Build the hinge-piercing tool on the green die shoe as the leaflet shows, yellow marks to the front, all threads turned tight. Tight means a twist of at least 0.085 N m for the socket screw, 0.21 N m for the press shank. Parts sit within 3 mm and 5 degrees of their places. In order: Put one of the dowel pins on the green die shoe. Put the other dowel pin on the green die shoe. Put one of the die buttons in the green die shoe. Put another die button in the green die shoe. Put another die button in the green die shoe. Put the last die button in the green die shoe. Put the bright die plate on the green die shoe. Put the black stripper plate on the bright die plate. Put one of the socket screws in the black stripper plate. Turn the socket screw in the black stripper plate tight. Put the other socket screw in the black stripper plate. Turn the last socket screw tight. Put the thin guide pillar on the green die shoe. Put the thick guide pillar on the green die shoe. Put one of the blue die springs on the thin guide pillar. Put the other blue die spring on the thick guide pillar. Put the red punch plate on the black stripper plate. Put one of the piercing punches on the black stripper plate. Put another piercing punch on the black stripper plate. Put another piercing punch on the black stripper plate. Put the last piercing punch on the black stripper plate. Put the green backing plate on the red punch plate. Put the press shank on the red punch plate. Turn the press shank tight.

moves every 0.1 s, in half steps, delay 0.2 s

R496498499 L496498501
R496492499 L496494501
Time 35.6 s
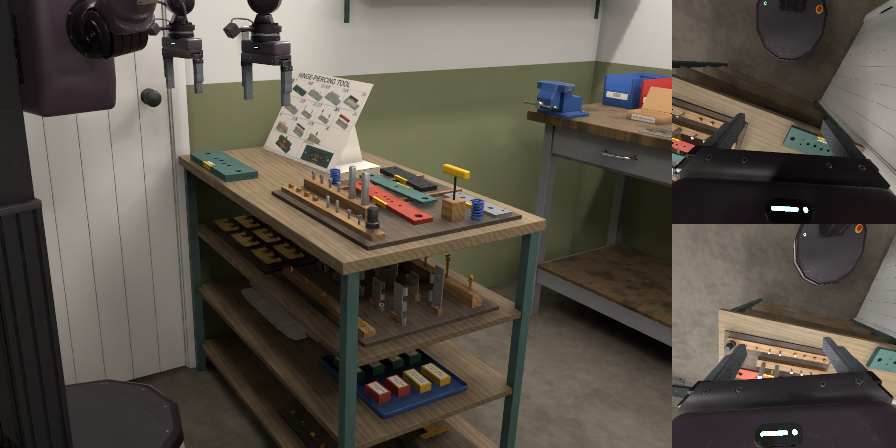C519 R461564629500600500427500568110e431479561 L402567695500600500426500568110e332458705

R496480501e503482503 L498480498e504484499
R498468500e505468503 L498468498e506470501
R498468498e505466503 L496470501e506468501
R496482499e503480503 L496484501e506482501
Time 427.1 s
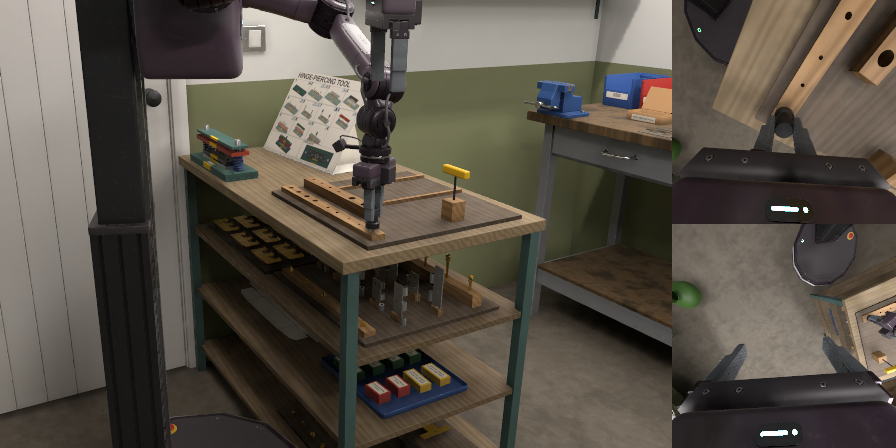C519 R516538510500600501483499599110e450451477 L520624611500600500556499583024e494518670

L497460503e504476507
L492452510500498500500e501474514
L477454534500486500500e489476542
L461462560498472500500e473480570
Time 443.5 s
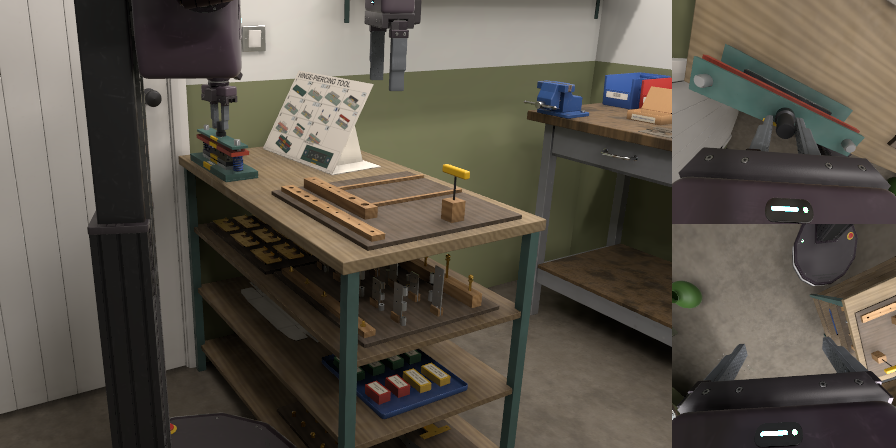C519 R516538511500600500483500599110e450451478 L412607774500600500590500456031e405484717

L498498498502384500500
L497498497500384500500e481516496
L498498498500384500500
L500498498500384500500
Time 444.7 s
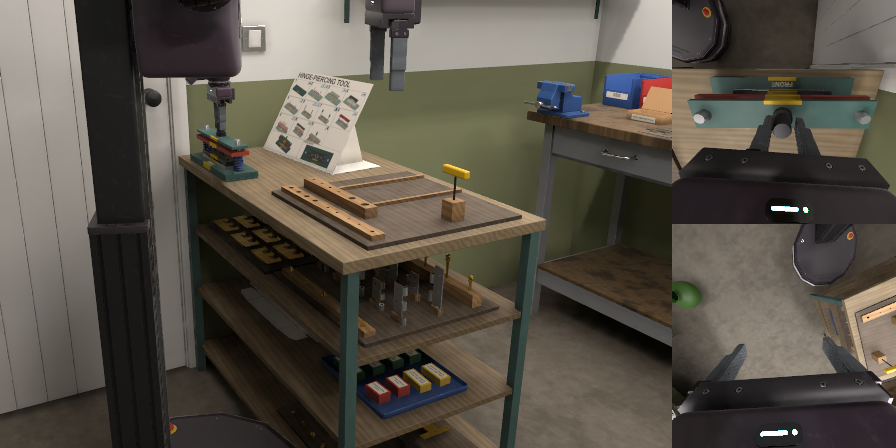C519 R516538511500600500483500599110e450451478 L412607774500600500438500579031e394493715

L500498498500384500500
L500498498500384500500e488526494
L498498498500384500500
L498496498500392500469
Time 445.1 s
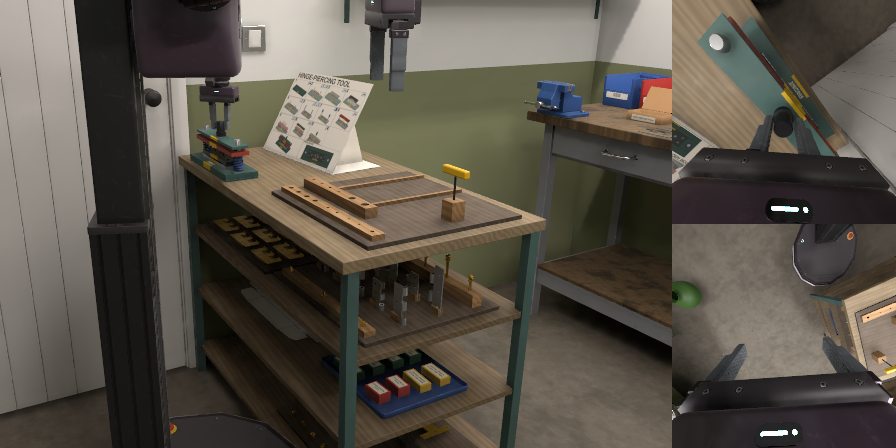C519 R516538511500600500483500599110e450451478 L412607774500600500400500501031e391498714

L497496497500432500500
hold
hold
L500498498
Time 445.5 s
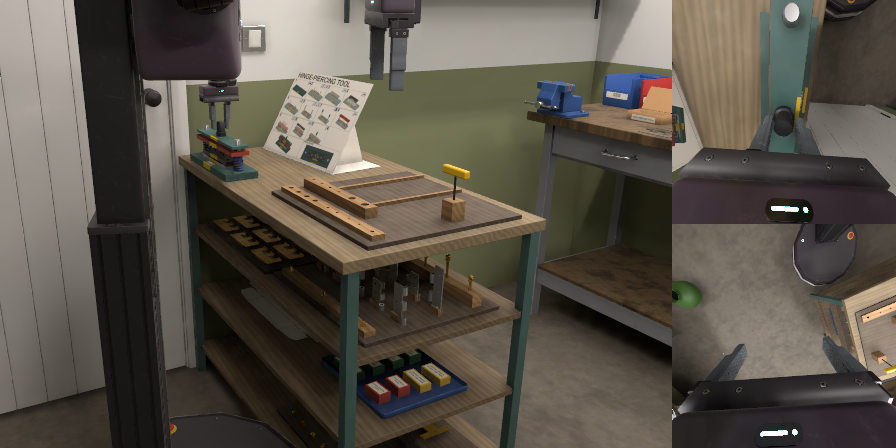C519 R516538511500600500483500599110e450451478 L412607774500600500413499450031e390501713

hold
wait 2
L498498498500550500500
L498498498500600500500
L497498497500616500500
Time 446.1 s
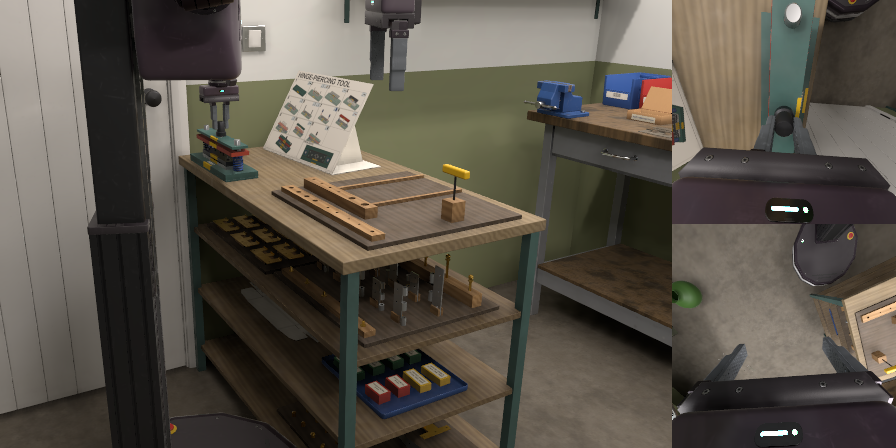C519 R516538511500600500483500599110e450451478 L412607774500600500407500464024e390500713

L497498497500616500500
L495500497500616500500e512484506
L495500497500618500500
L495500497500618500500
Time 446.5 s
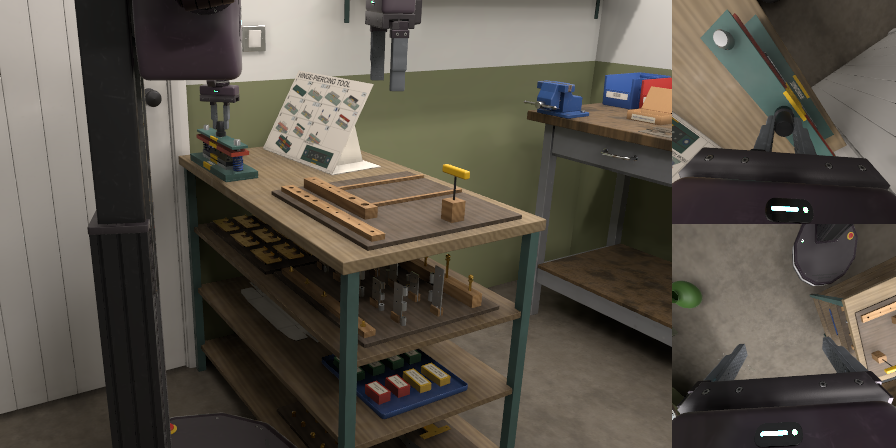C519 R516538511500600500483500599110e450451478 L412607774500600500408500540024e393495714

L494500499500618500500
L494500499500616502500
L494500499500616502500
L492500502500616500500
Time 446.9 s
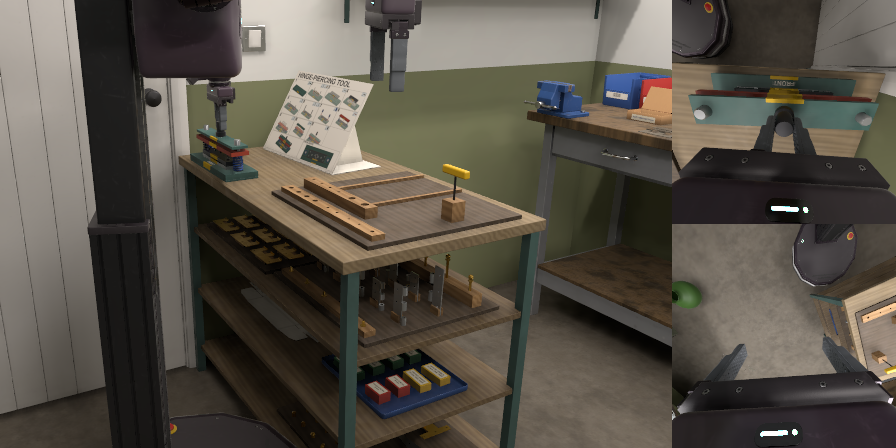C519 R516538510500600500483500599110e450451477 L413607773500600500485500599024e396490715

L492500502500616500500e515490505
L492500502500618502500e515492505
L493500504500618502500e517488504
L493500504500616500500e515492505
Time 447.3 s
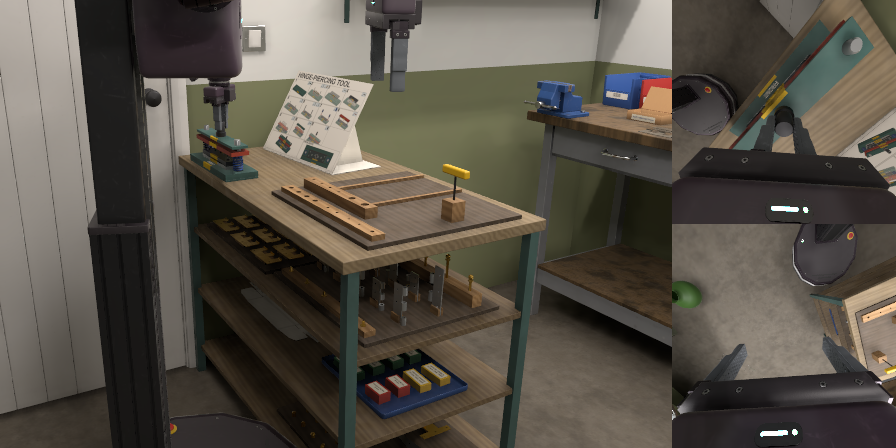C519 R516538510500600500483500599110e450451478 L413607773500600500559500581024e399487716

L493500506502616500500
L493500506502616500500
L495500505502618500500
L495500505502618500500
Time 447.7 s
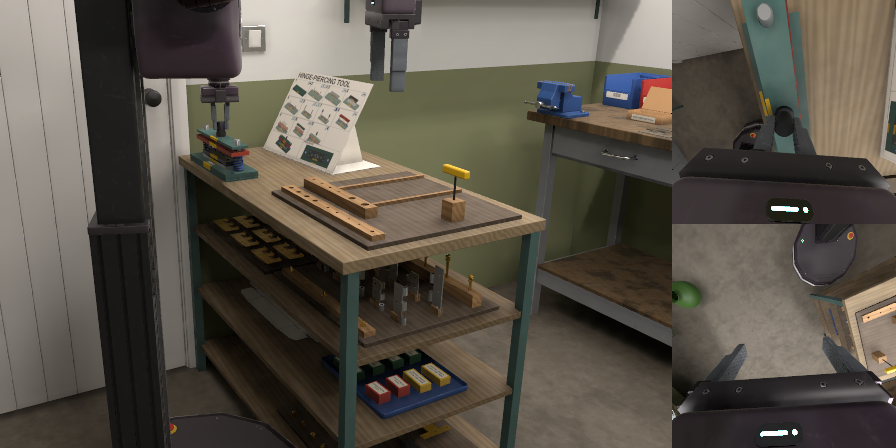C519 R516538510500600500483500599110e450451478 L412607773500600499600500504024e403485717

L497500505502616500500
L497500505502616500500
L497500505502618500500
L499500504500618498500
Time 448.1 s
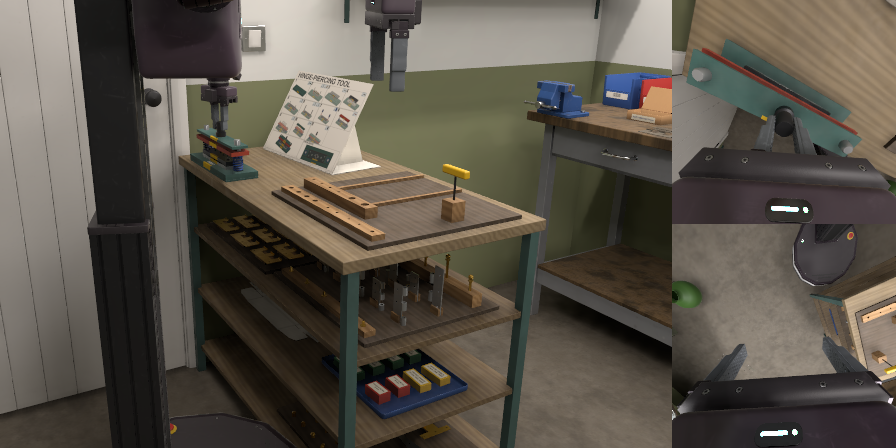C519 R516538510500600500483500599110e450451478 L412607773500600500566500425024e407482718

L498500502500610498510
L498500502500568498507
L500500500500522500500
hold
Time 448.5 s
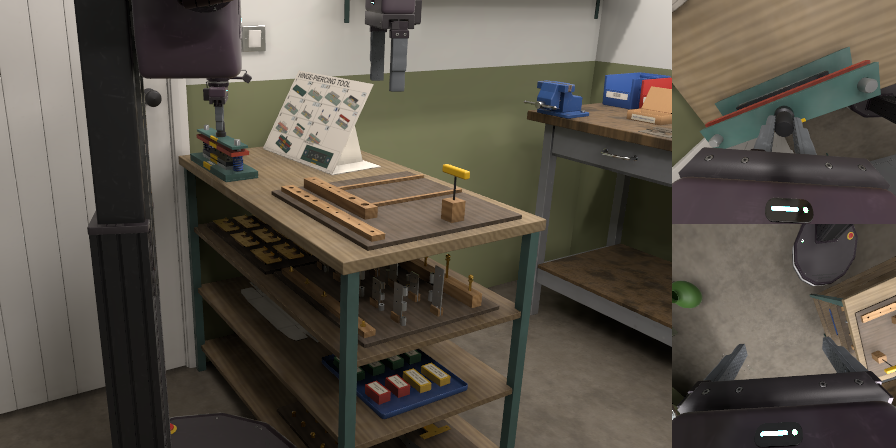C519 R516538511500600500483500599110e450451478 L412607773500600500489500401024e411481718

L498498500500500498500
L498496498
hold
hold
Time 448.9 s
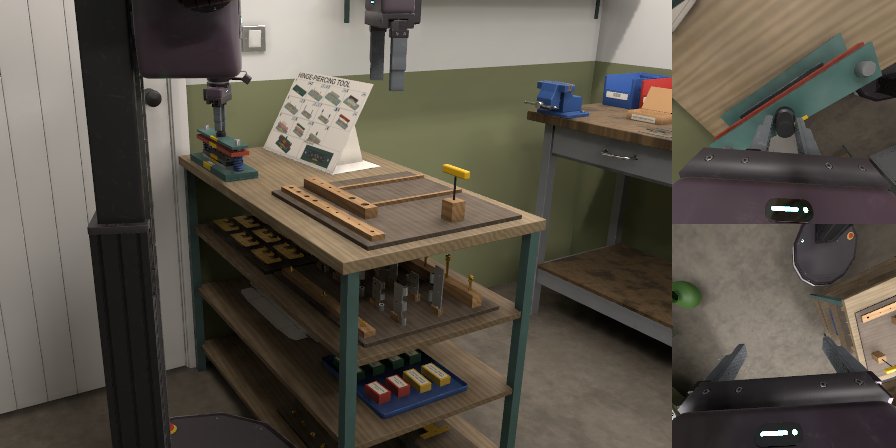C519 R516538511500600500483500599110e450451478 L411608774500600500485500401031e411481718

L500498498
hold
hold
hold
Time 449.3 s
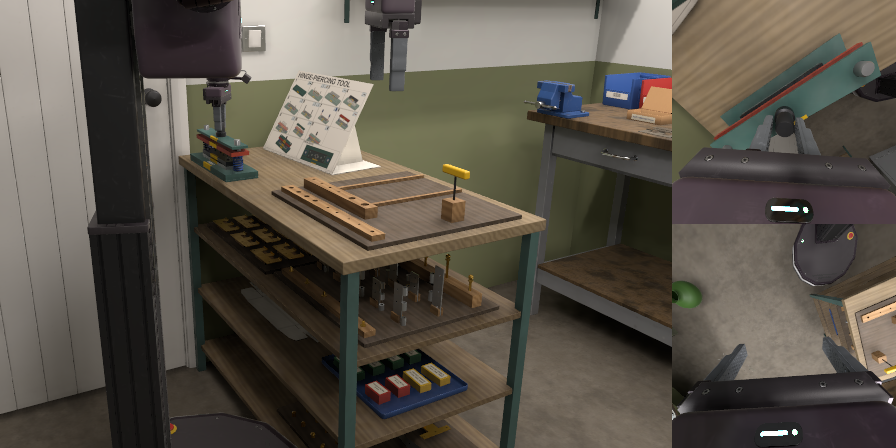C519 R516538511500600500483500599110e450451478 L412607774500600500485500401031e411481718

L498498498500450500500e485508499
L500498498500400500500
L499498496500384500500
L497498497500384502500
L498498498500384502500
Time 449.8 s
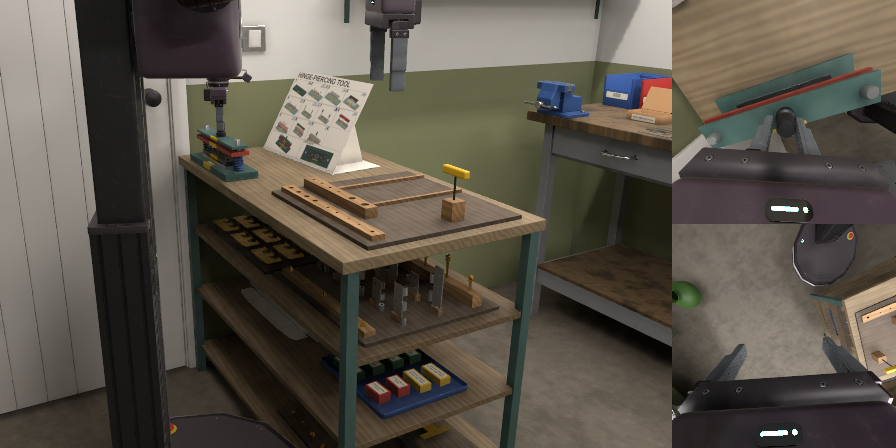C519 R516538511500600500483500599110e450451478 L412607774500600500533500406031e408482718

L500498498500384500500
L500498498502382500500
L498498498502382500500e479514497
L497498497500384500500
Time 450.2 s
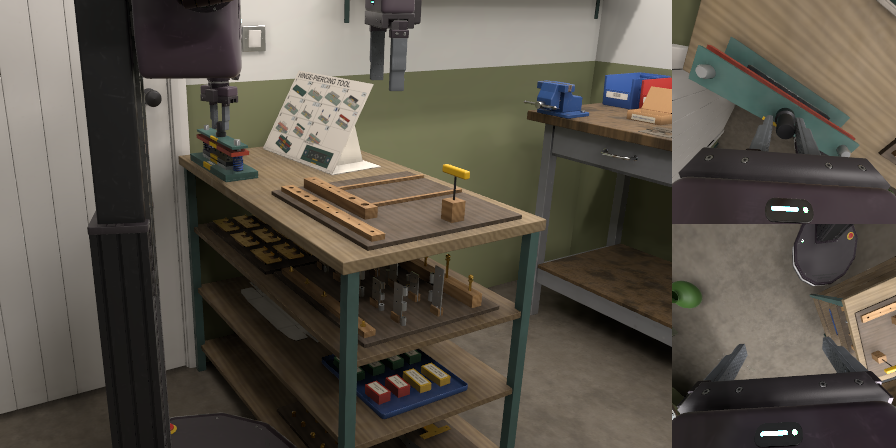C519 R516538511500600500483500599110e450451478 L412607774500600500594500467031e404484717

L498498498500384500500
L498498498500384500500
L500498498500382500500
L500498498500384500500
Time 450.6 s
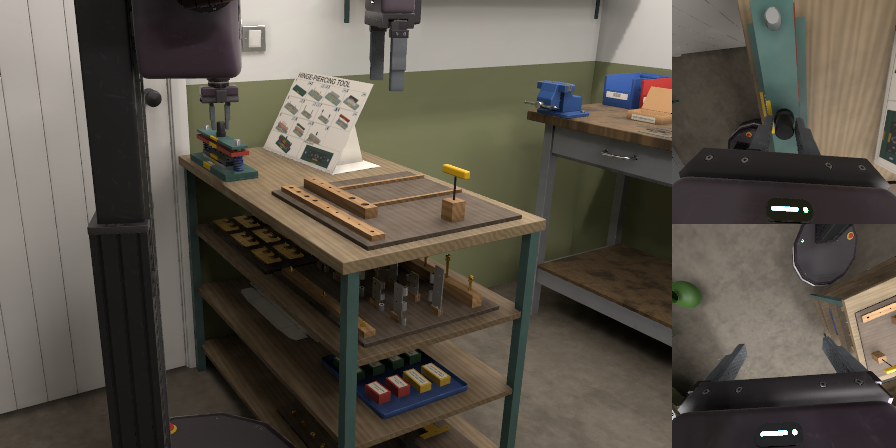C519 R516538511500600500483500599110e450451478 L412608774500600500585500553031e400487716

L500498498500384500500e483518496
L497498497500384500500
L497498497500384500500
L498498498500382500500
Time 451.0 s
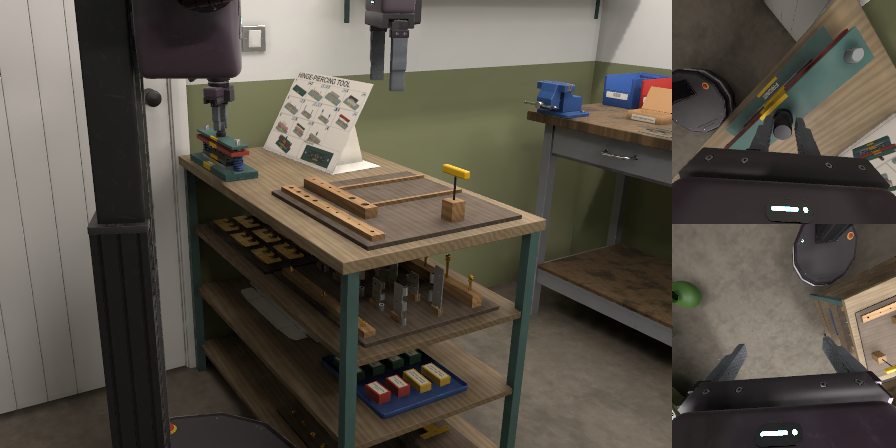C519 R516538511500600500483500599110e450451478 L412607774500600500512500599031e396490715

L500498498500382500500
L500498498500384500500e487526495
L498496498500384500500
L497498497500384500500
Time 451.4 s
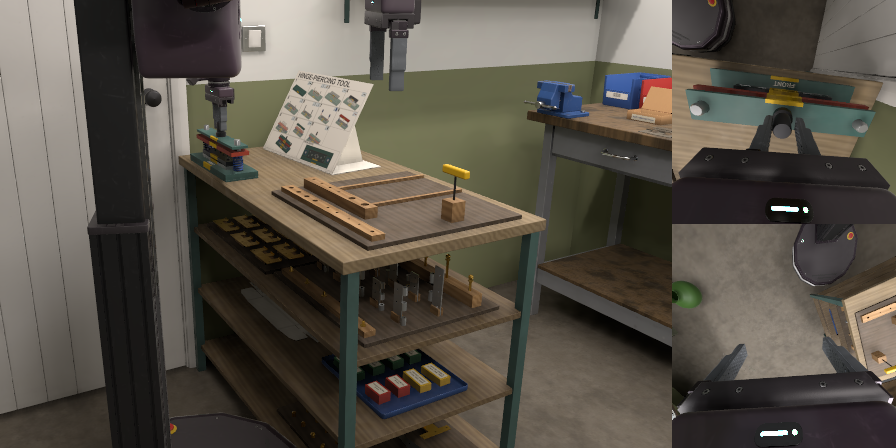C519 R516538511500600500483500599110e450451478 L412608774500600500422500563031e393494714

L497498497500384500500
L500498498500384500500
L500498498500390500469
L500498498500432500500
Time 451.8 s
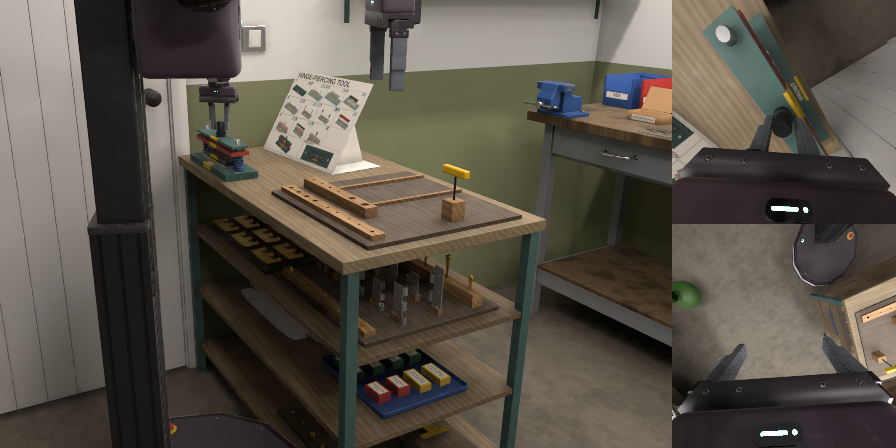C519 R516538511500600500483500599110e450451478 L412607774500600500401500490031e391499713

hold
L498498498500498500500
hold
hold
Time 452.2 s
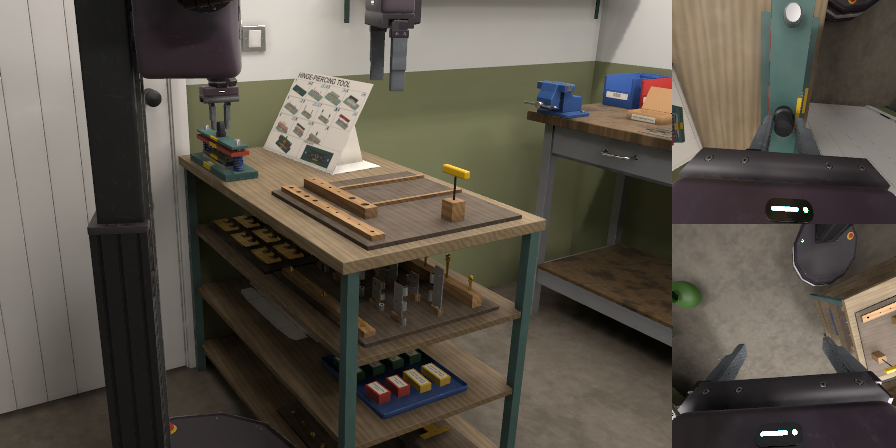C519 R516538511500600500483500599110e450451478 L412608774500600500413499451030e390501713

hold
hold
L499498496500550500500
L499498496500600500500
L497498497500616500500e509482504
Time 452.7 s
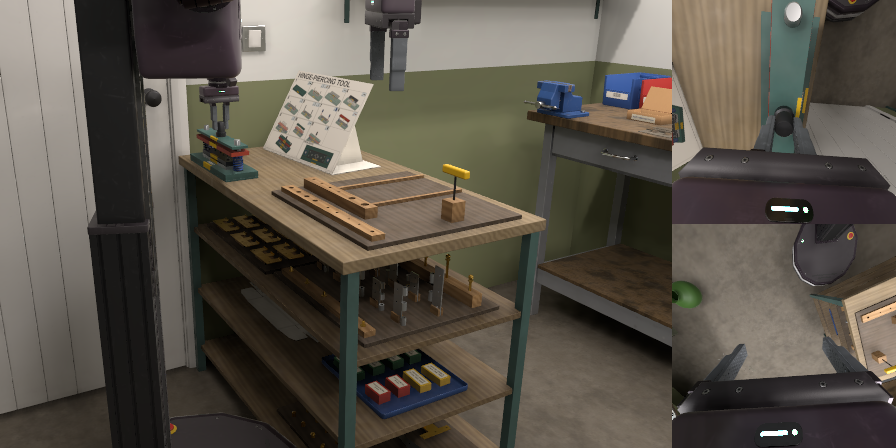C519 R516538511500600500483500599110e450451478 L412608774500600500411500455024e391500713

L497498497500616500500
L495498497500616500500
L495498497500618500500
L495498497500618500500
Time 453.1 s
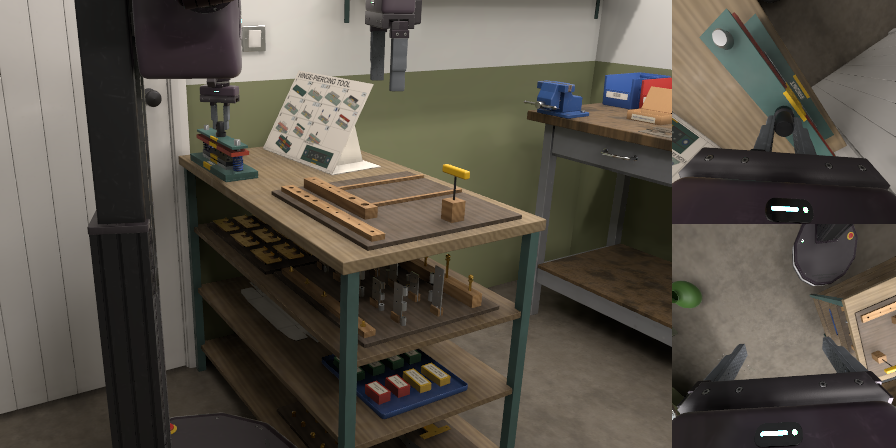C519 R516538511500600500483500599110e450451478 L412608774500600500408500540024e393495714

L493498497500616500500
L494498499500616502500
L492498500500618502500
L492498502500618500500e511490504
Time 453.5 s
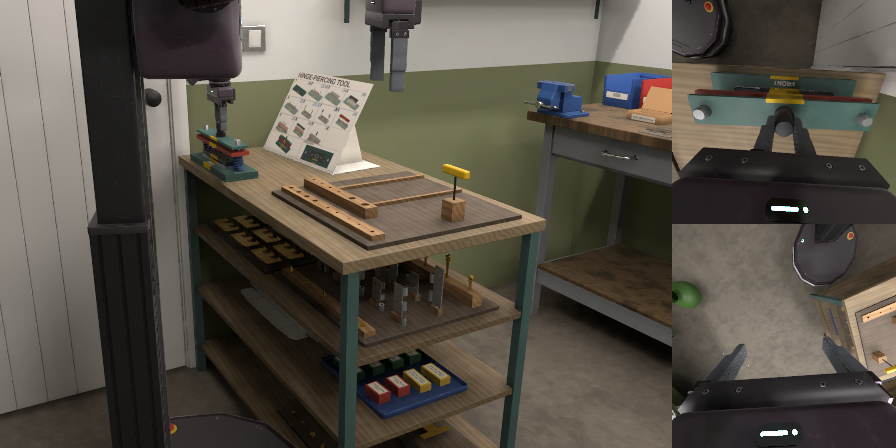C519 R516538511500600500483500599110e450451478 L413608773501600500474500597024e396490715

L492498502500616500500
L492498502500616502500
L491498504500618502500
L493498504502618500500
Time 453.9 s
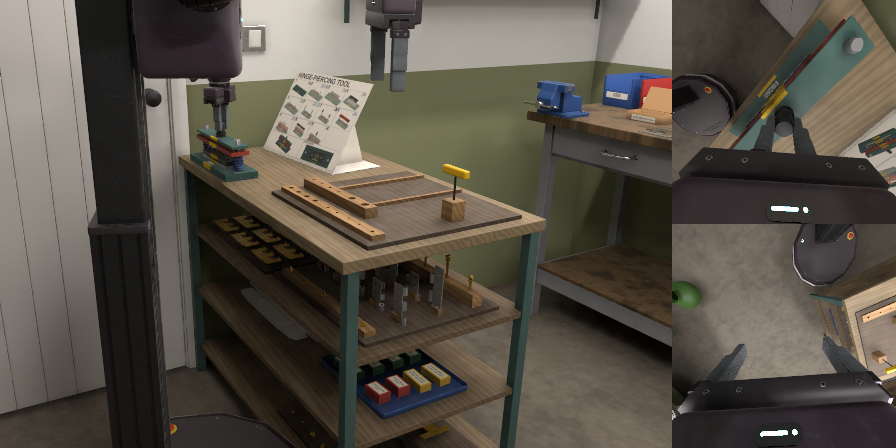C519 R516538510500600500483500599110e450451478 L413608773501600500559500581024e399488716

L493498506502616500500
L493498506502616500500
L493498506502618500500
L495498507502618500500
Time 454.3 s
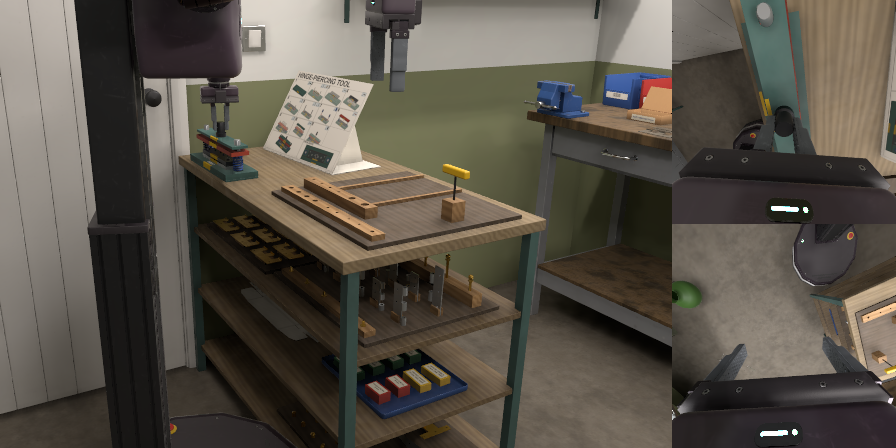C519 R516538510500600500483500599110e450451478 L412608773500600499600500504024e403485717

L497498507502616500500e513496503
L497498505502616500500
L499498504502618498500
L499498504502618498500
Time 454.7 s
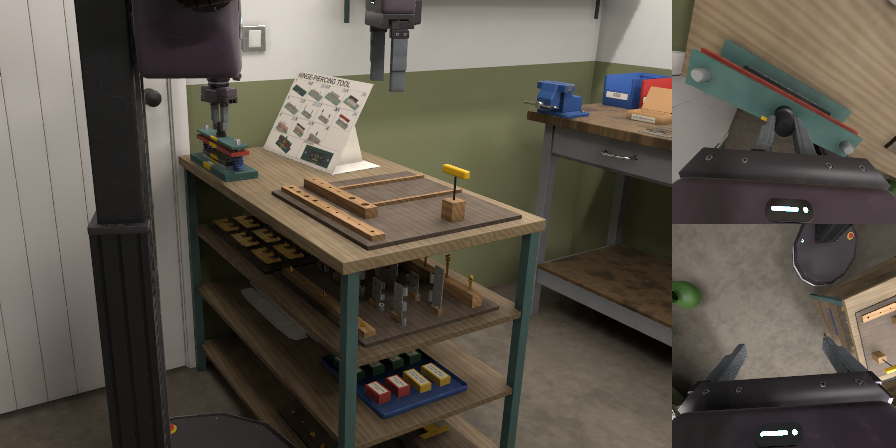C519 R516538510500600500483500599110e450451478 L412608773500600499566500425024e407483718

L498498502500608498510
L500498502500568500507
hold
L500498500
